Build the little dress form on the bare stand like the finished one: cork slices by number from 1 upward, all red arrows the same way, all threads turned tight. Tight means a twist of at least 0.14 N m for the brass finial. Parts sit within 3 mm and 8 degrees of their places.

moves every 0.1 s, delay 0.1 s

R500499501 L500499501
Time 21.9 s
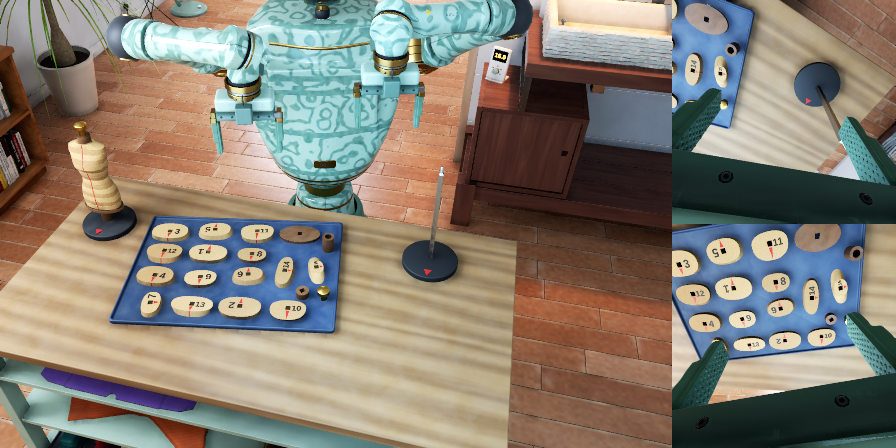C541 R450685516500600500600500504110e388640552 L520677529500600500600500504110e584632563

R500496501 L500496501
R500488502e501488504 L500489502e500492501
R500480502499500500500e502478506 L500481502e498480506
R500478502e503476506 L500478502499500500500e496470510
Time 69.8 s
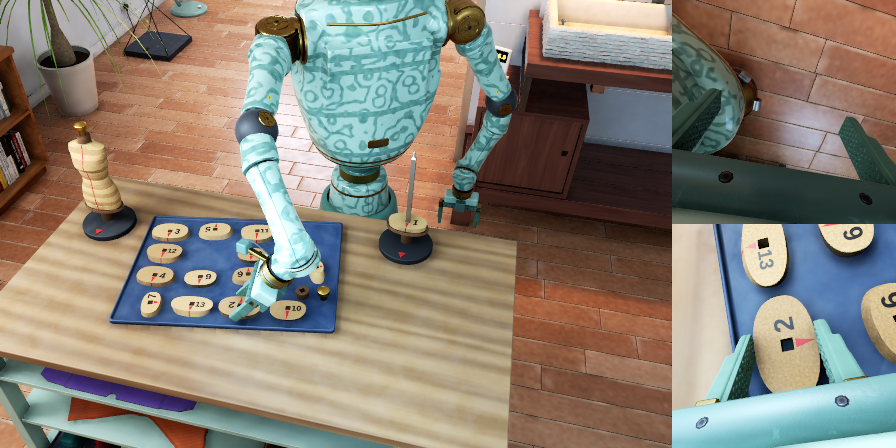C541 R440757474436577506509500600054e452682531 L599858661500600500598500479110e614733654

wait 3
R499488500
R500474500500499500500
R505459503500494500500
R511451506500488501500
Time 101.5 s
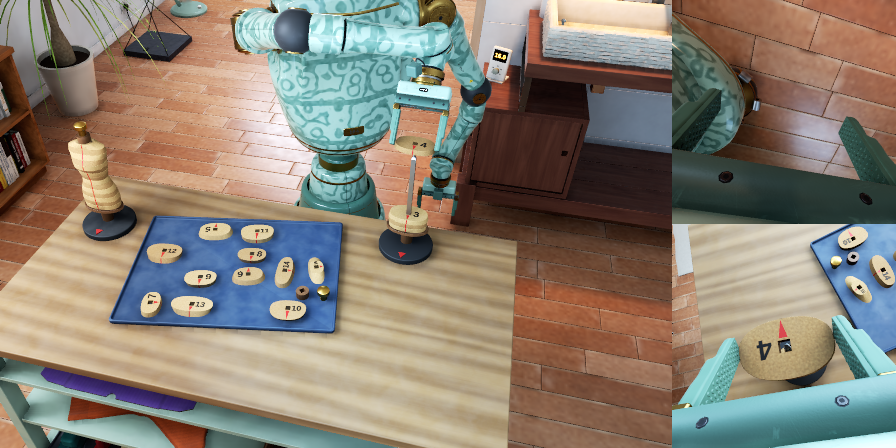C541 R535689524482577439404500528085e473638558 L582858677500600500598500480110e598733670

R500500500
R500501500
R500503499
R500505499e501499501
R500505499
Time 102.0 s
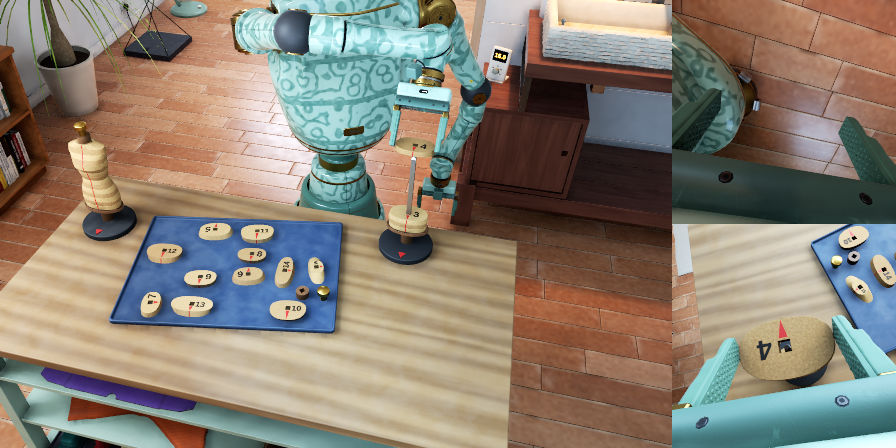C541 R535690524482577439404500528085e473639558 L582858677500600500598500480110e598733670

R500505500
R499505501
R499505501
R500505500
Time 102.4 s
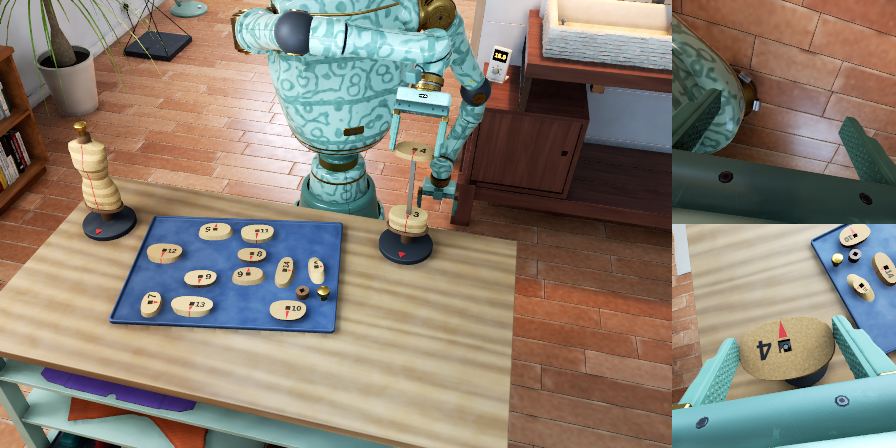C541 R535693524482577439404500528085e473639557 L582858677500600500598500480110e598733670

R500505500
R500506500
R500505500
R500505501
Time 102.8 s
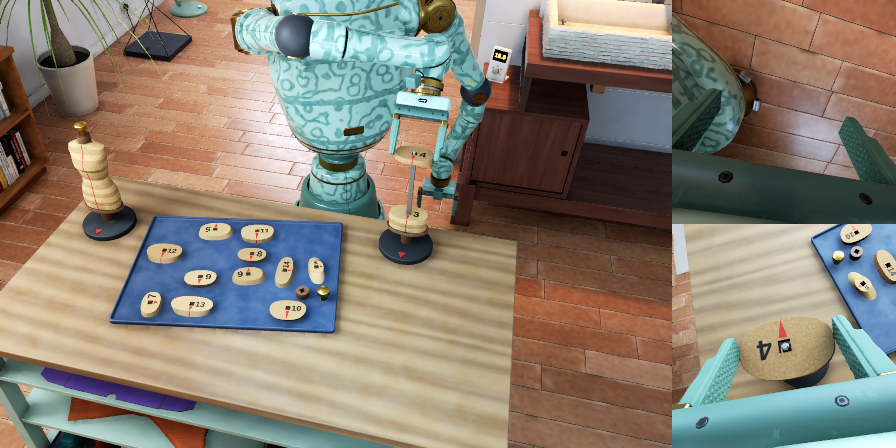C541 R535695524482577439404500528085e474641557 L582858677500600500598500480110e598733670

R499505501
hold
hold
hold
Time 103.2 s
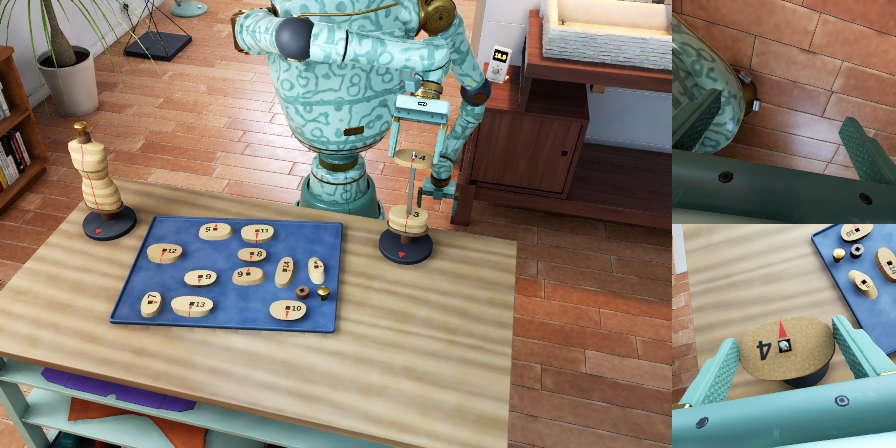C541 R535697524482577439404500528085e474642557 L582858677500600500598500480110e598733670

R500510500
R500522500
R500533500e505513498
R500542500e506517498
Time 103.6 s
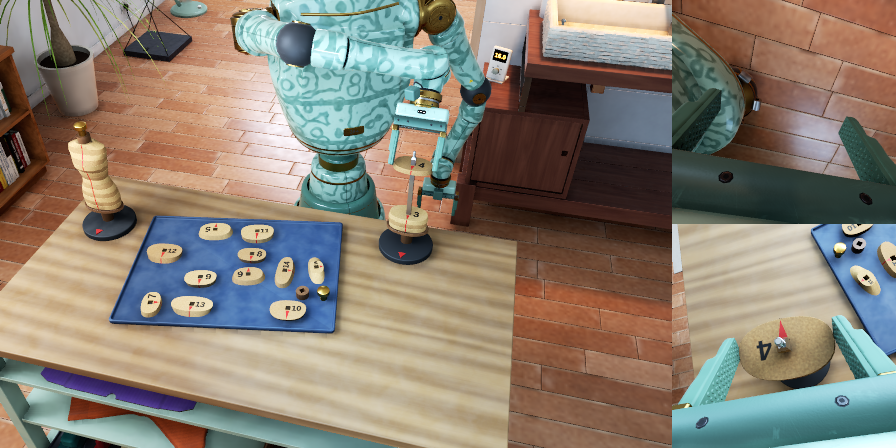C541 R535703524482577439404500528085e474645556 L582858677500600500598500480110e598733670

R500547500
R500549500
R500542500
R500533500e508514502
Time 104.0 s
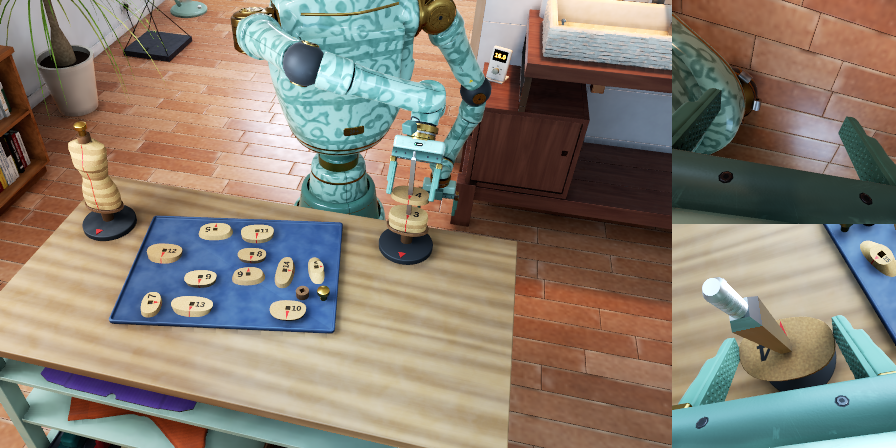C541 R535726524482577439404500528085e478658555 L582858677500600500598500480110e598733670

R500522500
R500513500
R500507500500500500500
hold
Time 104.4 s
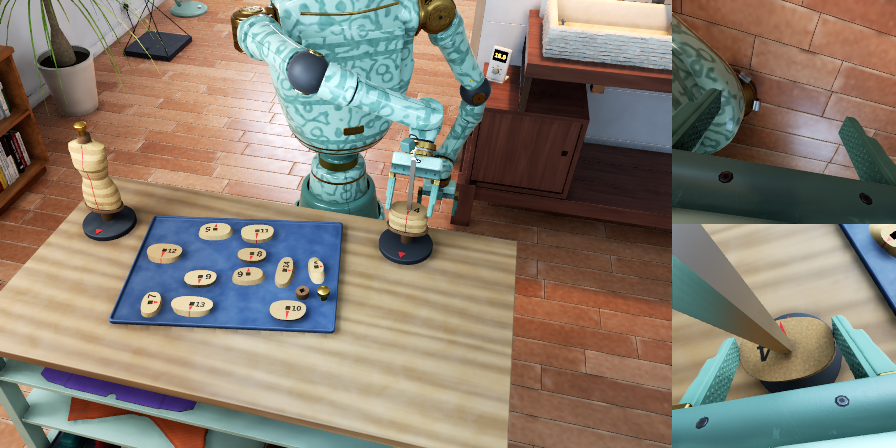C541 R535733524482577439404500528085e479660555 L582858677500600500598500480110e598733670

hold
R500500500500500500512
hold
hold
hold
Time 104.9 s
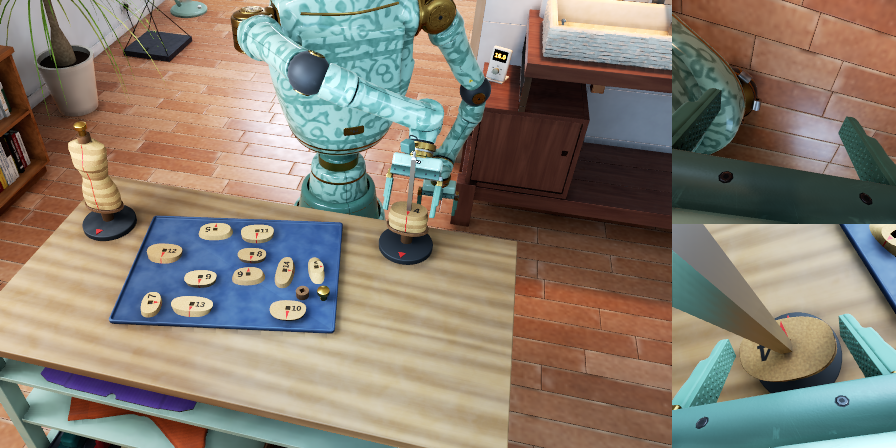C541 R535733524482577438404500528097e479661555 L582858677500600500598500480110e598733670

R501496506
R503490515
R507483526
R510476538
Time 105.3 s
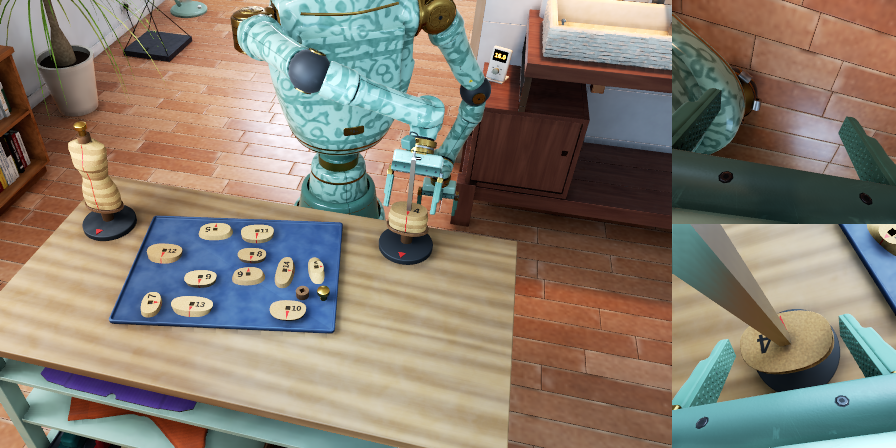C541 R536732527482577438404500528097e480659556 L582858677500600500598500480110e598733670

R499478539500504500496
R475486530500510500500
R453496516500515500495
R440504503500519499500
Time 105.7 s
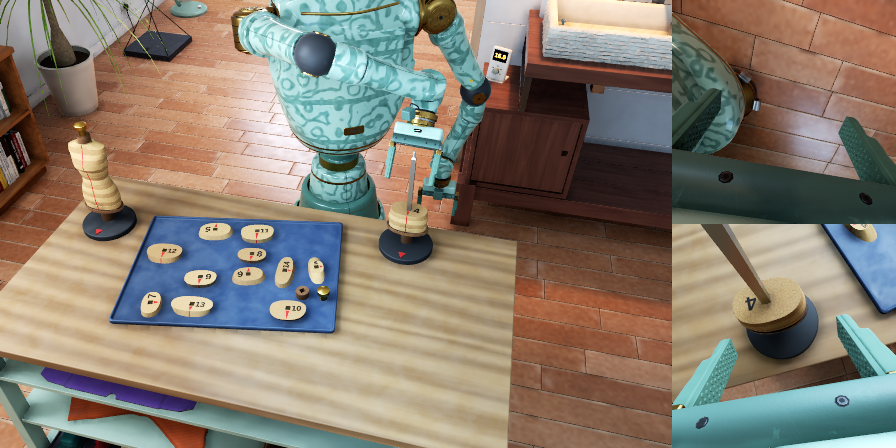C541 R534723542479577439406501534093e482651558 L582858677500600500598500480110e598733670

R436509497500520499495
R435511495499520500500
R435511496499520500496
R434510496500520500500
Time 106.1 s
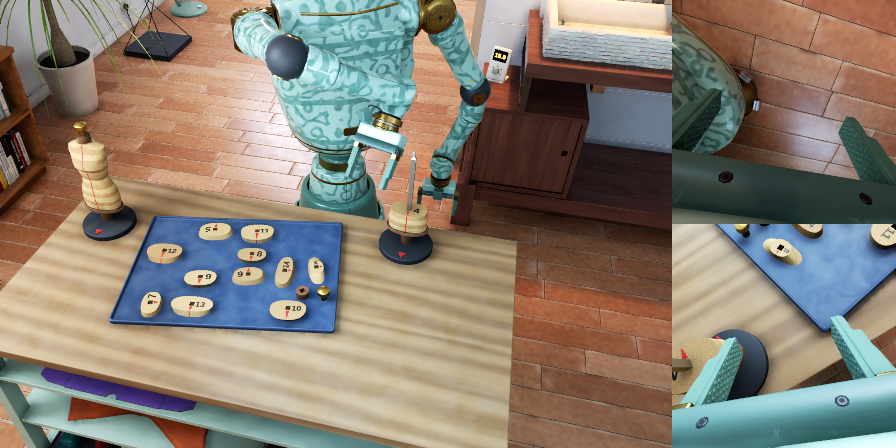C541 R504727542462576448421503562079e461650550 L582858677500600500598500480110e598733670

R434510495500520500495
R435511496499520500500
R436511496499520500495
R436510496499519500500
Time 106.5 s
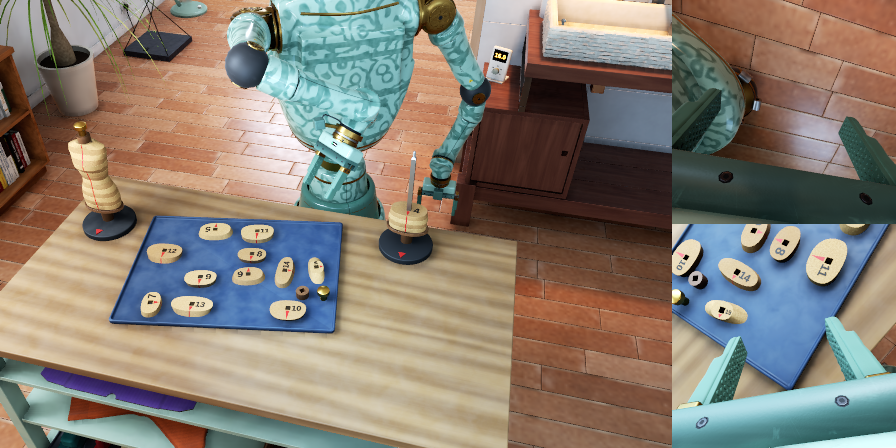C541 R479731540451577459440504580074e445652547 L582858677500600500598500480110e598733670

R436510496499519500495
R436510497499520500500
R437511497499519500497
R438513496499518500500
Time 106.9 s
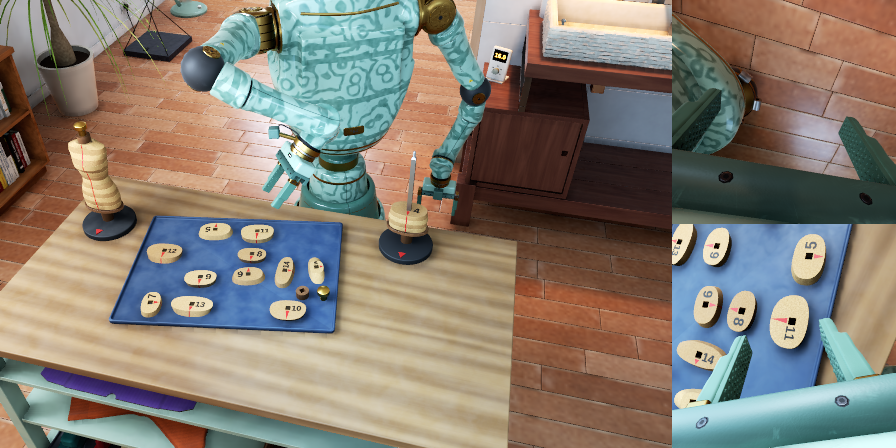C541 R451735539441577474466506594064e421655549 L582858677500600500598500480110e598733670

R441517497500517500500
R447521497500515500500
R457521498500511500500
R470516499499507500500
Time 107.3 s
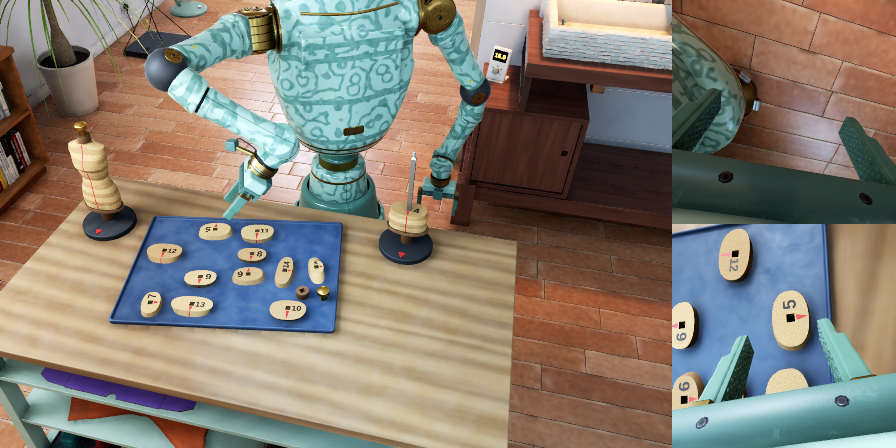C541 R426742537437577489490506599061e401660557 L582858677500600500598500480110e598733670

R483510499499504501500
R493504500500502501500
hold
hold
